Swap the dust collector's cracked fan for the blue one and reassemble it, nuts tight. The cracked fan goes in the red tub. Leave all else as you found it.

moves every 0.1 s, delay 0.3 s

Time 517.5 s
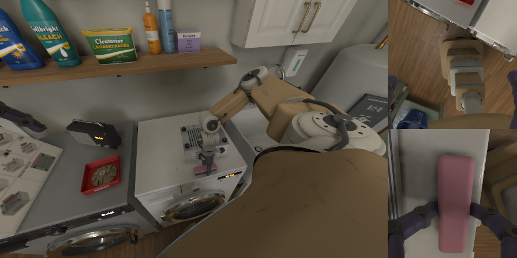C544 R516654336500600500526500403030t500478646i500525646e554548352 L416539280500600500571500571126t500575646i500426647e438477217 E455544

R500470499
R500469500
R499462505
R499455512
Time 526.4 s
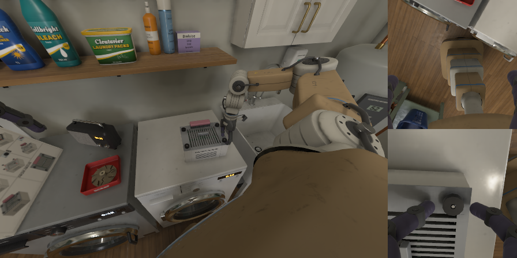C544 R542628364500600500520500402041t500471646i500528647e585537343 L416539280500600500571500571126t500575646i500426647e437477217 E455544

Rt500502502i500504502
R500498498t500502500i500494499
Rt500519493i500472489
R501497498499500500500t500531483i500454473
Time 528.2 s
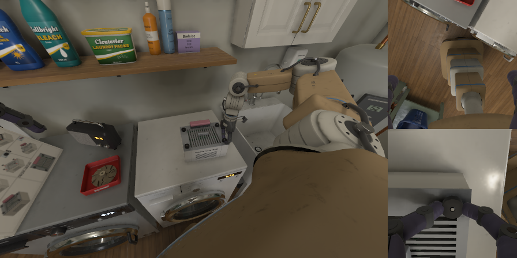C544 R542629364500600500509500400019t500482645i500518645e586537343 L416539280500600500571500571126t500575646i500426647e437477217 E455544

hold
Rt500518492i500474488
Rt500501500i500499500
Rt500498500i500502500
Rt500496500i500504500
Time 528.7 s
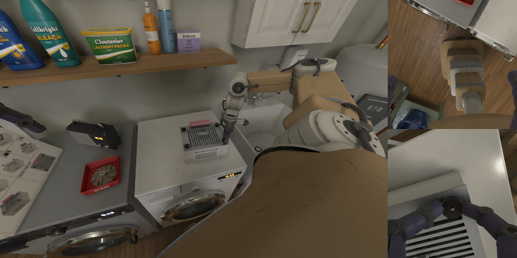C544 R542629364500600500486500401019t500482645i500518645e586538342 L416539280500600500571500571126t500575646i500426647e437477217 E455544

Rt500490500i500510500
Rt500475500i500525500
Rt500466500i500533501
Rt500462500i500538500
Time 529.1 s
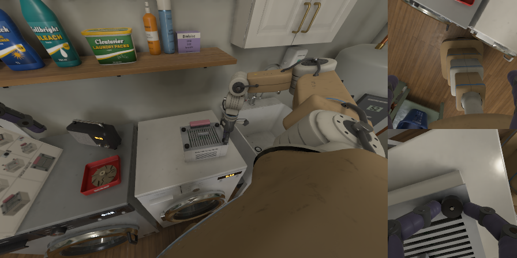C544 R542629364500600500485500401026t500478645i500521646e586538343 L416539280500600500571500571126t500575646i500426647e437477217 E455544

Rt500475500i500527500
hold
hold
hold
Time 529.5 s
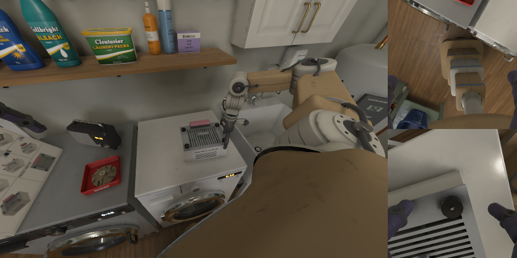C544 R542629364500600500485499401101t500439646i500557647e586538343 L416539280500600500571500571126t500575646i500426647e437477217 E455544

hold
hold
hold
hold
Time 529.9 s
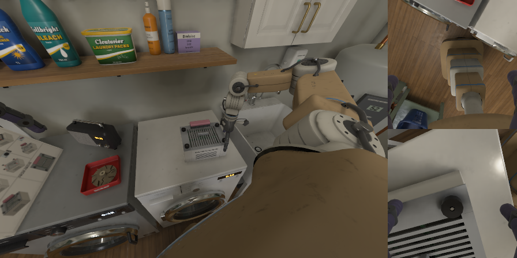C544 R542629364500600500485500401117t500432646i500566647e586538343 L416539280500600500571500571126t500575646i500426647e437477217 E455544

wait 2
R500491498
R500479498
R499476497502490500500
R497482494505471500500
R493489491508457499500
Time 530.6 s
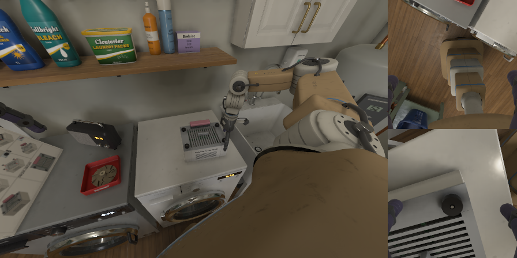C544 R542627364500600500485500401117t500432646i500566647e586537342 L416539280500600500571500571126t500575646i500426647e437477217 E455544

R490492488509451497500
R486492485509448496500
R484493482509448495500e492494505 Le500502502
R481497480510450493500e485491509
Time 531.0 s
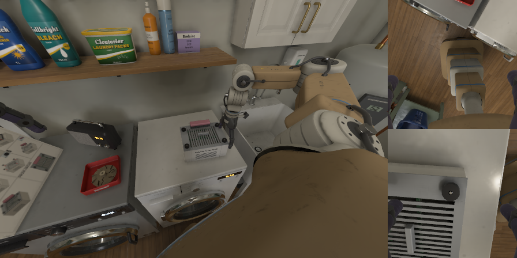C544 R540620362499600508530508405118t500432646i500566647e588537341 L416539280500600500571500571126t500575646i500426647e437477217 E455544

R478500477510449492500e474492513
R476509474509452490500e462494518
R473519472509454490500e444499521
R476526474507465492500e442507518
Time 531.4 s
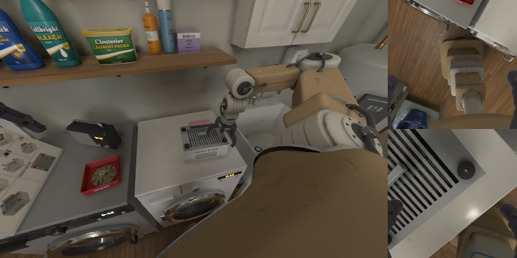C544 R532618355497598521589513456118t500432646i500566647e585534343 L416539280500600500571500571126t500575646i500426647e437477217 E455544

R483529481504480495500
R491523488502491498500
R497509494
hold
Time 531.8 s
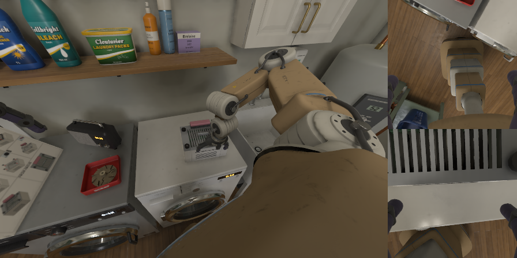C544 R522628345495595530599501514118t500432646i500566647e563534351 L416539280500600500571500571126t500575646i500426647e437477217 E455544

R500498498
hold
hold
hold
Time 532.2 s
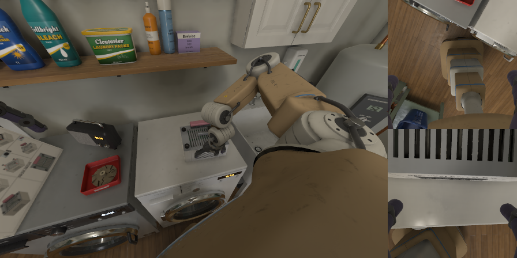C544 R521632343495595531598500519118t500432646i500566647e556538352 L416539280500600500571500571126t500575646i500426647e437477217 E455544

R499505505
R498511511
R497513514500499501500
R497512514
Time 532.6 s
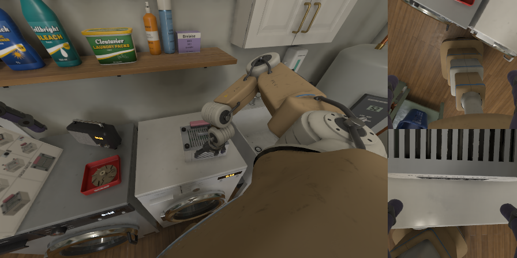C544 R520633343494595530598500519118t500432646i500566647e556538352 L416539280500600500571500571126t500575646i500426647e437477217 E455544

R497507514
R497501515
R497498517
R495497525
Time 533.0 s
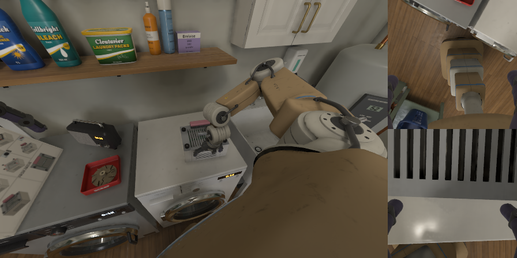C544 R519639350494595530598500519118t500432646i500566647e560541352 L416539280500600500571500571126t500575646i500426647e437477217 E455544

R492498532t500501500i500501500
R492498532
R493498533
R493497532
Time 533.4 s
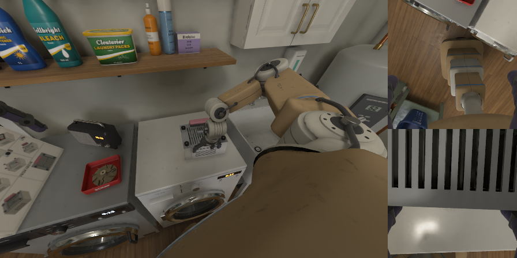C544 R518639357494596528598500520118t500432646i500567647e563541353 L416539281500600500571500571126t500575646i500426647e437477219 E455544

R494497530
R493497531t500502501
R492497533e493497502
R492497534i500498500e491497501
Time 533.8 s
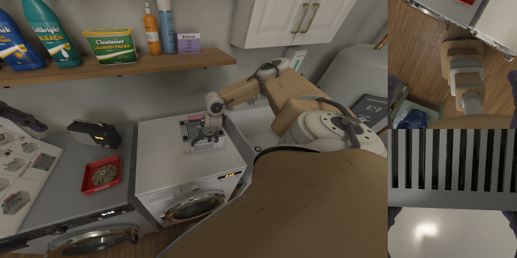C544 R516639368494596528598500520120t500432646i500568646e564541352 L416539281500600500571500571126t500575646i500426647e437477219 E455544

R492496535i500498501e491499501
R492497534e491499502
R493497533i500498501
R493497533i500497501
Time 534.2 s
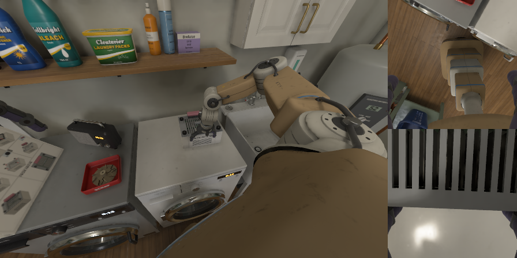C544 R514639378494596528598500520120t500432646i500568646e562540353 L416539281500600500571500571126t500575646i500426647e437477219 E455544

R493497533t500502501
R492497533
R492496534
R492497532
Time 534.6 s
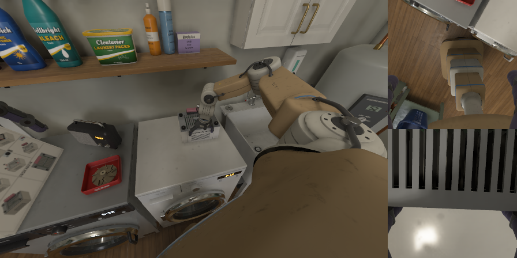C544 R512639389494596528598500520119t500432646i500568646e558541354 L416539281500600500571500571126t500575646i500426647e437477219 E455544

R493497532i500497501
R493497532
R493497531
R494497527t500503501
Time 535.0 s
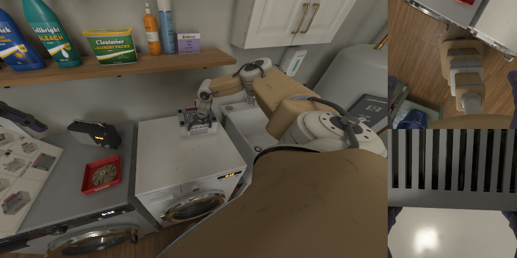C544 R510639399494596527598500520119t500432646i500568646e552542354 L416539281500600500571500571126t500575646i500426647e437477219 E455544

R495496518t500503500
R498497508i500497501
Rt500502500i500496501
hold
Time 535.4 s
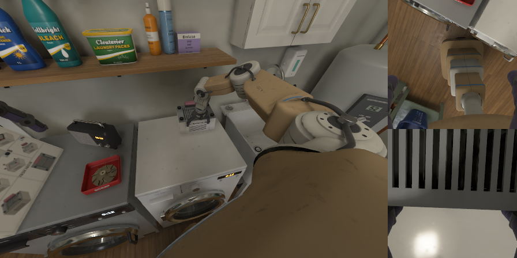C544 R508639408494596529598500520119t500432646i500568647e545544353 L416539281500600500571500571126t500575646i500426647e437477218 E455544

R499496502
R500495498
R501493492i500496501
R502488486
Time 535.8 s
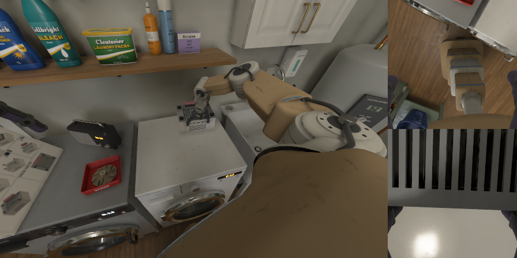C544 R508639408494595529598500520118t500432646i500567647e544544353 L416539280500600500571500571126t500575646i500426647e437477218 E455544

R502485482t500500501i500501500
R502484482t500499500
R503486485i500503499
R502492491t500499499
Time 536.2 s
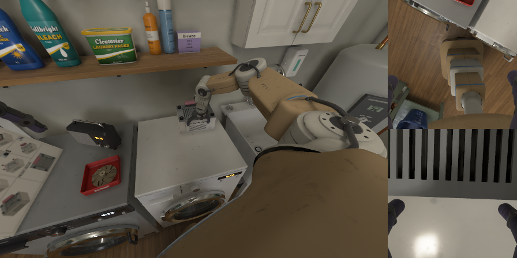C544 R508636404494595531598500519113t500434646i500564647e548542352 L416539280500600500571500571126t500575646i500426647e438477217 E455544

hold
hold
hold
R492490491499500500500
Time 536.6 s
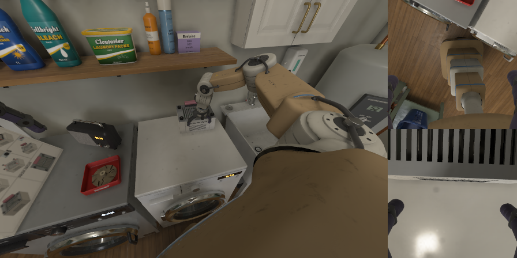C544 R509632400493595531598501519117t500433646i500567647e553538353 L416539280500600500571500571126t500575646i500426647e437477217 E455544

R482482483
R474473476498500499500
R469466473496500499500
R468463472495500498500
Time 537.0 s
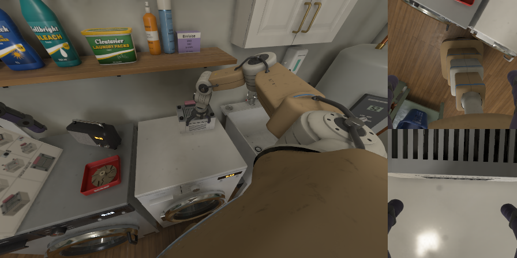C544 R506630398493595530598501519118t500433646i500567646e553538352 L416539280500600500571500571126t500575646i500426647e437477216 E455544

R467462471495500498500
R467462470495500499500e468473492
R467462470495500499500e466470489
R467462470494500498500e463470485
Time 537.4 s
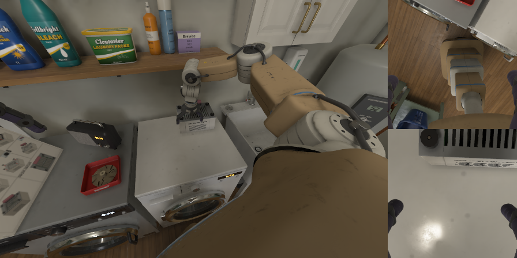C544 R494616387495597525598500519118t500433646i500567646e545531352 L416539280500600500571500571126t500575646i500426647e437477217 E455544

R466463470494500498500e462473482
R466465470494500498500e462476479
R465466469493500499500e460476475
R464469468492500498500e457481470
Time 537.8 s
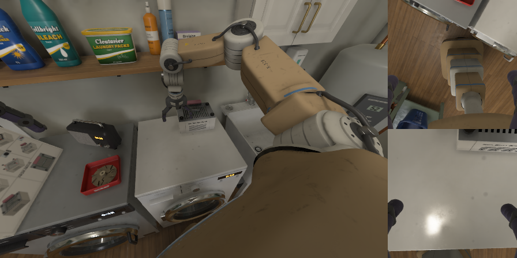C544 R480601375497598518598500520118t500433646i500567646e533518348 L416539280500600500571500571126t500575646i500426647e438477217 E455544

R465474469492500498500e456491469
R471483474492500499500e461499473
R479492480494500499500e470503478
R490497489497500499500e481503486
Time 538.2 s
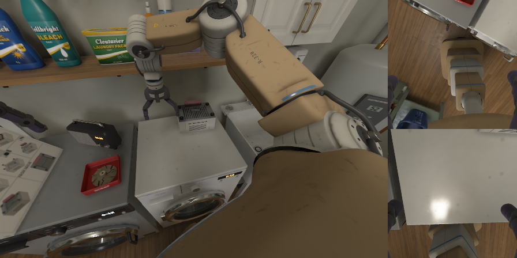C544 R464587362499600507598500519118t500433646i500567646e517508337 L416539280500600500571500571126t500575646i500426647e438477217 E455544

R498499496499500500500
hold
hold
R502499498
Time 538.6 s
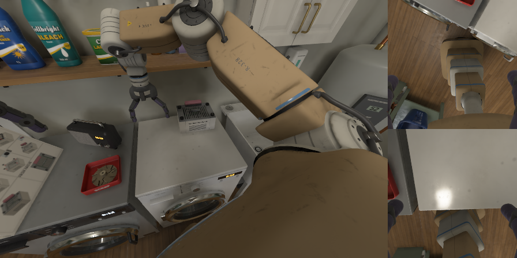C544 R456584356501600500598499519118t500433646i500567646e505507329 L416539280500600500571500571126t500575646i500426647e438477217 E455544

hold
B501501500
B502505499
B504510499
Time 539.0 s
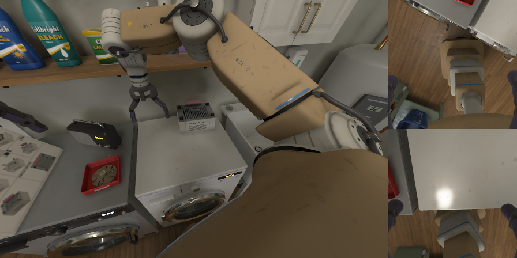C544 R456585356500600500598500519118t500433646i500567646e505507329 L416539280500600500571500571126t500575646i500426647e438477217 E455544

B507514498
B510519497
B512525497
B514531496
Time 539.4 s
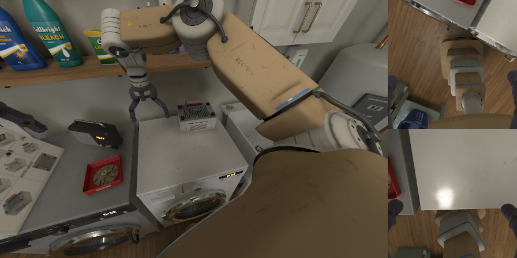C544 R456585355500600500598500519118t500433646i500567646e505507329 L416539280500600500571500571126t500575646i500426647e438477217 E455544

B517535495
B519539495
B521543495
B522546494
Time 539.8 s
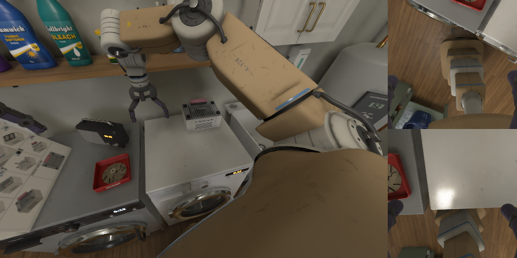C544 R456585355500600500598500519118t500433646i500567646e506508329 L416539280500600500571500571126t500575646i500426647e439477217 E455544

B524551493
B526555493
B528557493
B529560492
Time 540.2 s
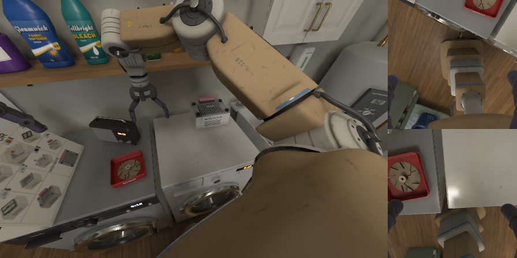C544 R456585356500600500598500519118t500433646i500567646e507507329 L416539280500600500571500571126t500575646i500426647e440477218 E455544

B529561492
B531564492
B531564492
B532565491
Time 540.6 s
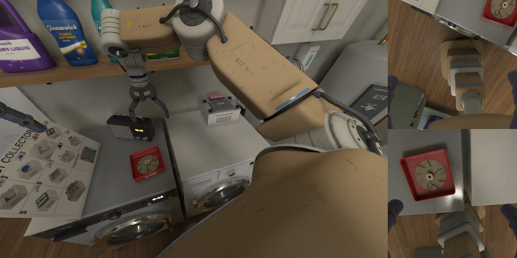C544 R456585356500600500598500519118t500433646i500567646e508507330 L416539280500600500571500571126t500575646i500426647e442477218 E455544

B533568491
B532568491
B532566491
B533567491
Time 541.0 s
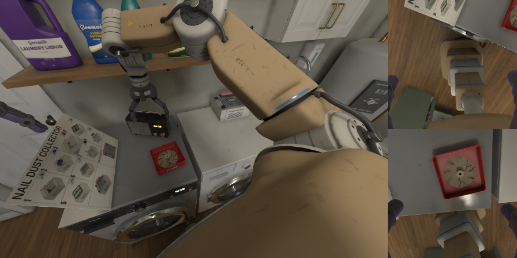C544 R456585356500600500598500519118t500433646i500567646e508507330 L416539280500600500571500571126t500575646i500426647e442477218 E455544

B532566492
B530563492
B530562492
B529560492
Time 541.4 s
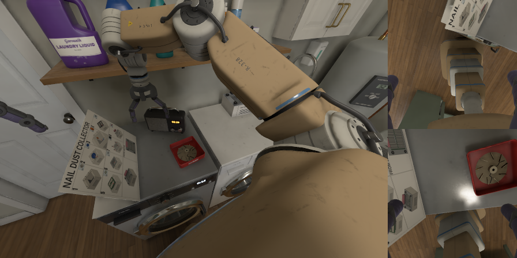C544 R456585356500600500598500519118t500433646i500567646e509507330 L416539280500600500571500571126t500575646i500426647e442477218 E455544

B527557493
B526555493
B525552493
B523547494
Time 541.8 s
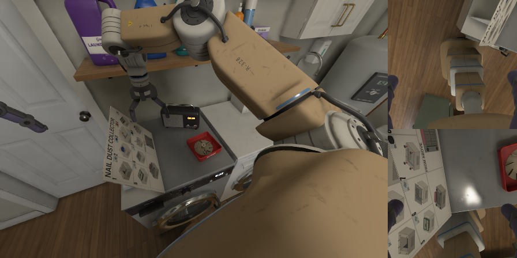C544 R457585356500600500598500519118t500433646i500567646e509507330 L416539280500600500571500571126t500575646i500426647e442477218 E455544

B522545494
B519540495
B517537495
B515532496
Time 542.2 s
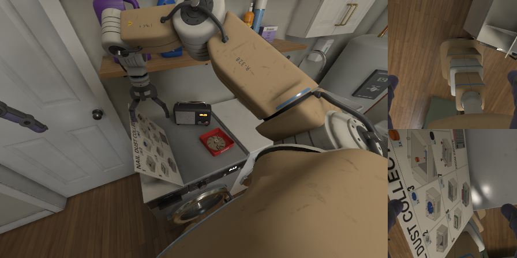C544 R457584356500600500598500519118t500433646i500567646e508507330 L416539280500600500571500571126t500575646i500426647e441477218 E455544

B513526497
B510521497
B508517497
B506512498
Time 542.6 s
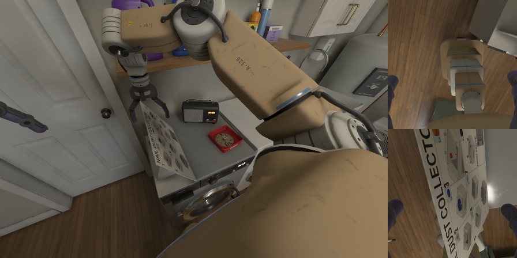C544 R457584356500600500598500519118t500433646i500567646e508507330 L416539280500600500571500571126t500575646i500426647e440477218 E455544

B503507499
hold
hold
hold
